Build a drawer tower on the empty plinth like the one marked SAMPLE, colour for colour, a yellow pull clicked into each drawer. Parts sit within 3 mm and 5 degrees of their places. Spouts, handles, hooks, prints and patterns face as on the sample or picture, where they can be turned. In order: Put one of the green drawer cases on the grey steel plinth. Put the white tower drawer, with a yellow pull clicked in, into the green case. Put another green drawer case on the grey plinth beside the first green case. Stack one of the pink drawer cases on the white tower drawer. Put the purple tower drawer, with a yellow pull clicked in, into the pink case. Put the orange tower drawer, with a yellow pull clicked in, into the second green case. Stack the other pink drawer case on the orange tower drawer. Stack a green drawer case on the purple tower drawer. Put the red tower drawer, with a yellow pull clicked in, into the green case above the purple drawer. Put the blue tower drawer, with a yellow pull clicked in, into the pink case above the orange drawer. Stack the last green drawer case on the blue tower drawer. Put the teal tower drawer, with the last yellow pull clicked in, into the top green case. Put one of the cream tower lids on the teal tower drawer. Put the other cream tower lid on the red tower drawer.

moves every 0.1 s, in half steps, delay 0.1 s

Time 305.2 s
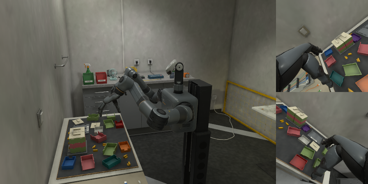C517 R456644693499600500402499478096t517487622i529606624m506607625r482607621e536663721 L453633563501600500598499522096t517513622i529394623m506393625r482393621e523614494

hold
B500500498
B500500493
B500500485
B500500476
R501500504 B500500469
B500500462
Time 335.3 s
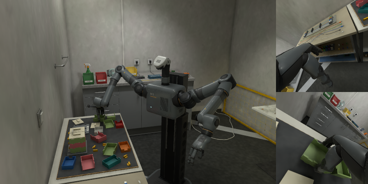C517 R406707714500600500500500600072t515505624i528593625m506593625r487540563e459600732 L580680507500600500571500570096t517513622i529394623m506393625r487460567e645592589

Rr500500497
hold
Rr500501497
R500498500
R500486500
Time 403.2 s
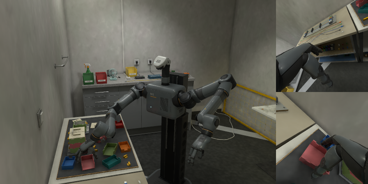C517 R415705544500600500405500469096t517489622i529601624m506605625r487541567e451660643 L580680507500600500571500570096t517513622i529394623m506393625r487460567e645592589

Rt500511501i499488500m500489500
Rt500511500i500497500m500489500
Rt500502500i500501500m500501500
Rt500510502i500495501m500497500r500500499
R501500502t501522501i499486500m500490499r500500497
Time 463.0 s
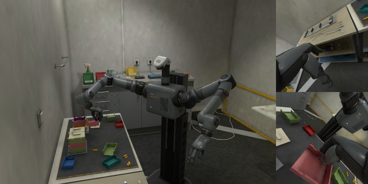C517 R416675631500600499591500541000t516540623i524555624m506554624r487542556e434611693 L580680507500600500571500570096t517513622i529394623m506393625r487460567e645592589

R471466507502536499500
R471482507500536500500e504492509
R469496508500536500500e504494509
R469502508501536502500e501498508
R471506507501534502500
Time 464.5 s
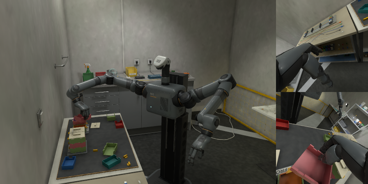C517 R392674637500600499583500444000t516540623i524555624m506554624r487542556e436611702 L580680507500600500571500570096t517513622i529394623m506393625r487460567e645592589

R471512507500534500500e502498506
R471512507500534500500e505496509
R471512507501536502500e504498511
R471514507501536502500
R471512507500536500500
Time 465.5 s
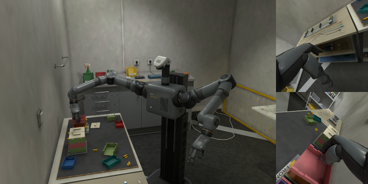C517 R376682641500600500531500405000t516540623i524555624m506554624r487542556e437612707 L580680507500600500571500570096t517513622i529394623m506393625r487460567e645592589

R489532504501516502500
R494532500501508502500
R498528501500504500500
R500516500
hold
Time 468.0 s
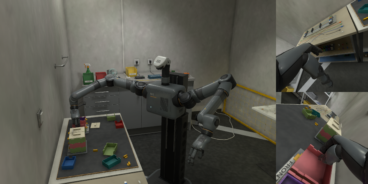C517 R374694644501600497526497403000t517540623i524555624m506554624r487542556e436616707 L580680507500600500571500570096t517513622i529394623m506393625r487460567e645592589

hold
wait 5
R501502502t502516494i499491497m500492496
R501500502t500499500i500499500m500499500
R498500501i500501500m500501500
R498500501t500499500i500502500m500502500
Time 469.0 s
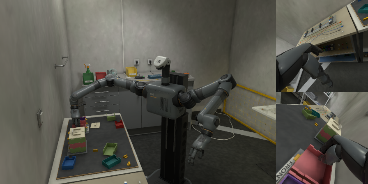C517 R374694644501600496526496403000t516538623i524556625m506555625r487542556e436616707 L580680507500600500571500570096t517513622i529394623m506393625r487460567e645592589

Rt500499499i500502499m500502499
Rt500498500i500503500m500503500
Rt500492500i501508500m500508500r500499504
Rm500507500r500499505
Ri500504500r500499505
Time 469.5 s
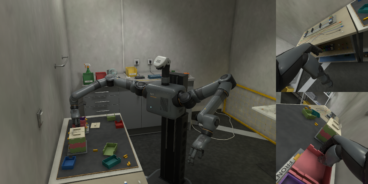C517 R374694645501600496526496403012t516533623i525562625m506561625r487541558e436616707 L580680507500600500571500570096t517513622i529394623m506393625r487460567e645592589

Rr500499506
Rr500499505
Rr500500504
Rr500500502
hold
hold
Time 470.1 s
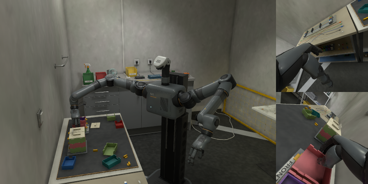C517 R374694645501600496526496403018t516530623i525564625m506564624r487540566e436616707 L580680507500600500571500570096t517513622i529394623m506393625r487460567e645592589

R500486500e501488497
R502470499
R507454495500504500500
R513446490500510500500t500496500i500503500m500503500
R526446479500520500500t500491500i501509500m500509500
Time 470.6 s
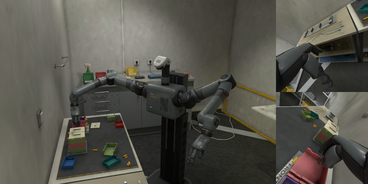C517 R375688644500600496524496403018t516530623i525564625m506564624r487540566e437613708 L580680507500600500571500570096t517513622i529394623m506393625r487460567e645592589

R537452468502528499500t500486500i501514500m500514500
R545460461502534499500t500483500i502517500m500517500
R549464460500536500500t500482500i502517500m500518500
R549466460500538500500t500482500i502517500m500518500
R548468458500538500500t501483500i501515500m500518500
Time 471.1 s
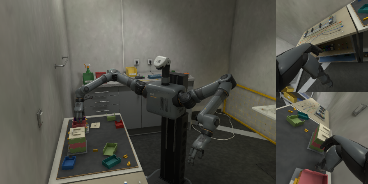C517 R386676635500600497496497400062t516508624i527586625m506586625r487540566e445608719 L580680507500600500571500570096t517513622i529394623m506393625r487460567e645592589

R550472457502538499500t501484499i502516499m500517500
R550474457502538499500t501488498
R548478458500538500500
R548482458500540500500i500502500
R549490460500540500500
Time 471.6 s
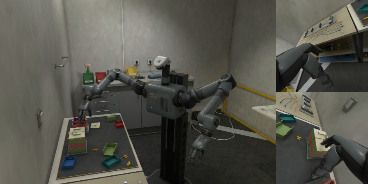C517 R399669623499600498462498408096t517488622i529605624m506606625r487540566e449607725 L580680507500600500571500570096t517513622i529394623m506393625r487460567e645592589

R548500458500538500500
R548510458500538500500
R548518458500538500500
R548524458500538500500
R548526458499538498500
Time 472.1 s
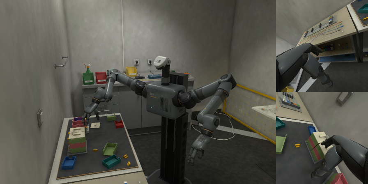C517 R412671612498600499432498427096t517488622i529604624m506606625r487540566e446608721 L580680507500600500571500570096t517513622i529394623m506393625r487460567e645592589

R548530458499538498500e466506440
R548532458500538500500
R548532458500538500500
R551536459500538500500
R548536458500538500500
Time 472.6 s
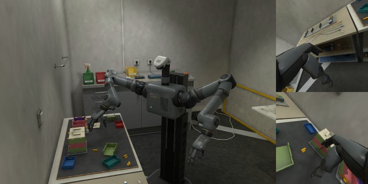C517 R425679601499600499411499455096t517488622i529604624m506606625r487540566e437611704 L580680507500600500571500570096t517513622i529394623m506393625r487460567e645592589

R548536458502538499500
R551538459502538499500e488520397
R549538460500538500500e496520401
R549538460500538500500e503524402
R545536461500534500500
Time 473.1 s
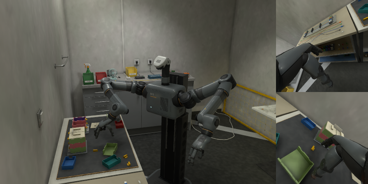C517 R438689590500600500401500489096t517488622i529604624m506606625r487540566e432617678 L580680507500600500571500570096t517513622i529394623m506393625r487460567e645592589

R540532465500530500500
R532528472500524500500
R523524482499518498500
R516518487499512498500
R509508495500506500500
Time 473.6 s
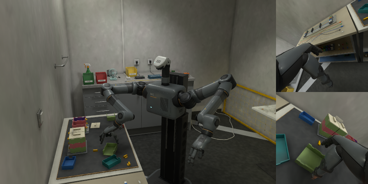C517 R447697582500600500401500513096t517488622i529604624m506606625r487540567e435624659 L580680507500600500571500570096t517513622i529394623m506393625r487460567e645592589

hold
hold
R500500500
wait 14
R499508498
R500518496
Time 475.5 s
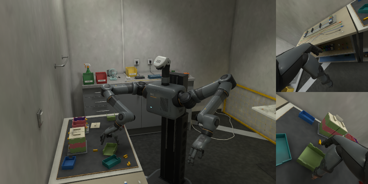C517 R448698581500600500401500514096t517488622i529604624m506606625r487540566e435625657 L580680507500600500571500570096t517513622i529394623m506393625r487460567e645592589

R500526496
R499528498500502500500
R500528500
R500524500t499509502i500498501m500497500
R500518500t499515502i499493501m500492500
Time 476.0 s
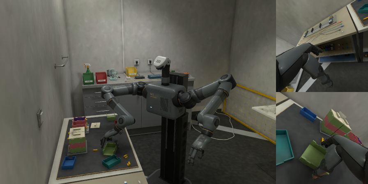C517 R448705581500600500401500515096t517488622i529604624m506606625r487540567e436628655 L580680507500600500571500570096t517513622i529394623m506393625r487460567e645592589

R500514500t500517501i499489500m500488500e502500495
Rt500512500i499489500m500488500
Rt500499500i499491499m500488500
Rt500508501i500499501m500499500
Rt501523499i500494501m500495500r500500498
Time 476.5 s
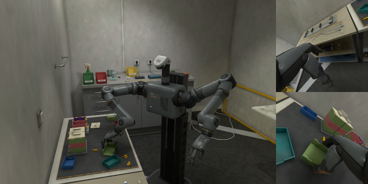C517 R447707581500600500401500515075t516500623i528592625m506592625r487540567e436629655 L580680507500600500571500570096t517513622i529394623m506393625r487460567e645591589

Rt502538496i499490502m500491500r500500497
Rt503537495i499484501m500485499
Rt503536494i499481500m500482498r500500497
Ri498480500m500481498r500500497
hold
Rr500500497
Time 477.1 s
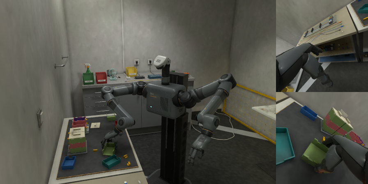C517 R448707581500600500401500515072t516506624i528594625m506595625r487540562e436629655 L580680507500600500571500570096t517513622i529394623m506393625r487460567e645592589

Rt504534495i499482501m500483499
Rt504532496i499483501m500484499r500501497
R500498500t504528497i499485501m500486499
R500486500t503527497i499486501r500501498
R498470501t503526497m500487499r500501499
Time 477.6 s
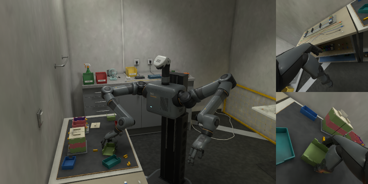C517 R448707581500600500401500515072t517506624i528594625m506595625r487541558e436629655 L580680507500600500571500570096t517513622i529394623m506393625r487460567e645592589

R495452504500498500500t503528497i499485501m500486499r500501499
R491440510500494500500t503529497m500485499r500501499
R478438526500484500500
R464448544500476500500t502530497i499484501
R453456555500468500500
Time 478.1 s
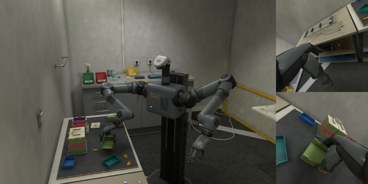C517 R444693584500600500400500506072t517506624i528594625m506594625r486542556e434623661 L580680507500600500571500570096t517513622i529394623m506393625r487460567e645592589

R447462561500464500500t502531496e491464611
R445466564499464498500t503532496i499483501m500484499e501464620
R447468561499464498500t503534495e512470620
R445470562500464500500m500483498
R442470561500462500500i499482500
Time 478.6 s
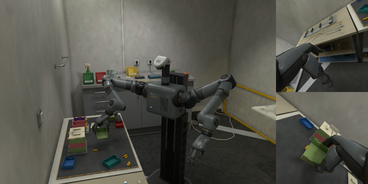C517 R430684601500600500404500474072t516506624i528594625m506594625r486542556e433614691 L580680507500600500571500570096t517513622i529394623m506393625r487460567e645592589

R442470561500462500500
R444472560500464500500
R445474562500464500500t503533496i499484501m500485499
R446476566500464500500t503531496
R448482565500464500500
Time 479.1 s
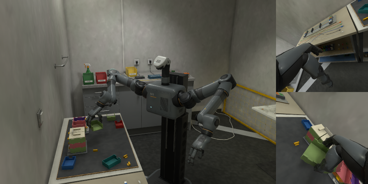C517 R415676617500600500418500442072t516506624i528594625m506594624r486542556e444609719 L580680507500600500571500570096t517513622i529394623m506393625r487460567e645592589

R448490565502462499500t503530497i499485501m500486499
R447496561502462499500
R445500562500462500500
R443502563500462500500
R445502562500462500500t503534495i499483501m500484499
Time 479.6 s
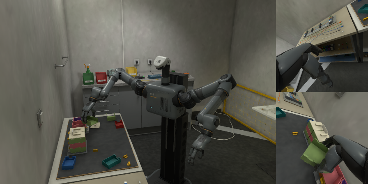C517 R401675635500600500443500418072t517505624i528594625m506594625r486542556e455606732 L580680507500600500571500570096t517513622i529394623m506393625r487460567e645592589

R447504561500462500500t504536495i499482501m500483499
R447504563500462500500t504536494
R448506561500462500500i498481500
R448506561500462500500
R447506561500462500500
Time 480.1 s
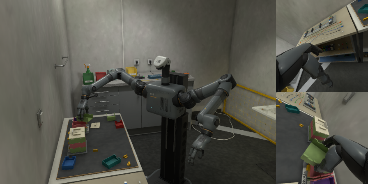C517 R386676652500600500474500403072t517506624i528594625m506594625r486542556e456607732 L580680507500600500571500570096t517513622i529394623m506393625r487460567e645592589

R445508562500462500500t503533495i499482501m500484498
R446510560500462500500t503531496i499483501m500485499
R450510558500464500500t503528497i499485501m500486499
R455510550500470500500t502526497i499486501m500487499
R464508540501476502500t502525498m500488499e464506452
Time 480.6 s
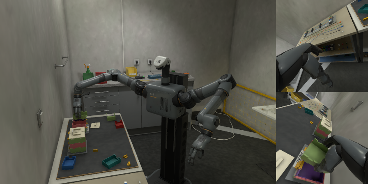C517 R372679668501600500508500400072t517506624i528594625m506594625r486542556e447608723 L580680507500600500571500570096t517513622i529394623m506393625r487460567e645592589

R474508532503482501500t502527497m500487499
R481502522501488502500t502528497i499485501
R492504512500494500500
R497500503t502530497i499484501m500486499
hold
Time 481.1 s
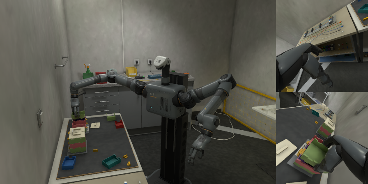C517 R367680674500600500520500402072t517506624i528594625m506594625r486542556e441610714 L580680507500600500571500570096t517513622i529394623m506393625r487460567e645592589

hold
Rt502531496m500485499
Rt503534495i499482501m500484499
Rt503536494m500483498
hold
Rt503535495
Rt503533496m500484499
hold
Rt503530497i499484501m500486499
Rt503529497i499485501
R504504500
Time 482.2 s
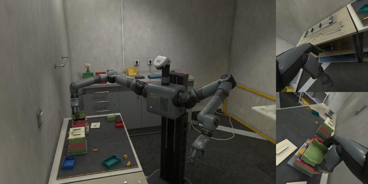C517 R367680674500600500520500402072t516505624i528594625m506594625r486542556e441610714 L580680507500600500571500570096t517513622i529394623m506393625r487460567e645592589

R508510503501500502500t503532496i499484501m500485499
R510512505t503533496i499483501m500484499
R508510503t503535495i499482501
R504510500t503534495
R502508499
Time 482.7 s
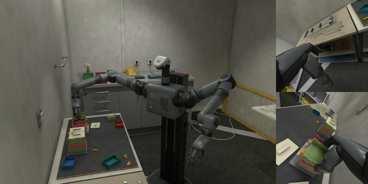C517 R368683674499600500520500402072t517506624i528594625m506594625r486542556e442610716 L580680507500600500571500570096t517513622i529394623m506393625r487460567e645592589

R500508500
R500508500
R500506500
R500506500
hold
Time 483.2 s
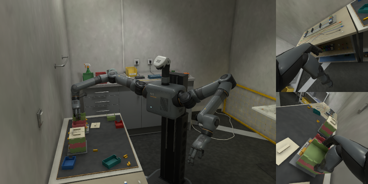C517 R368685674499600500520500402072t517506624i528594625m506594625r486542556e441611715 L580680507500600500571500570096t517513622i529394623m506393625r487460567e645592589

R500504500
hold
hold
R501504502500500500500t503533496i499483501
hold
hold
R500504500500500500500
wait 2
Rt502517500i499491501m500492500
R500500500t500499500i500499500m500499500
Ri500501500m500501500
Rt500499500i500502500m500502500
